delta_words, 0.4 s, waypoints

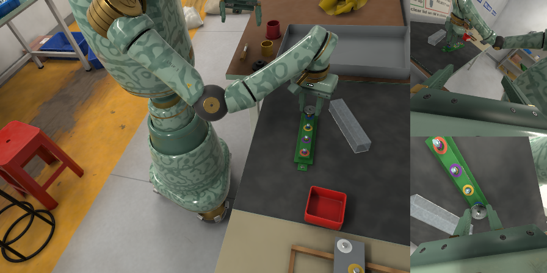R 196 630 623, 0 100 -1, -82 0 57, 35. L 34 483 933, -3 28 -96, -95 -31 -6, 110. Base. Camera 682, -14 74 66, 98 18 0

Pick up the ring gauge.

R down 4 cw 1 close 10 L near 1 B500500500
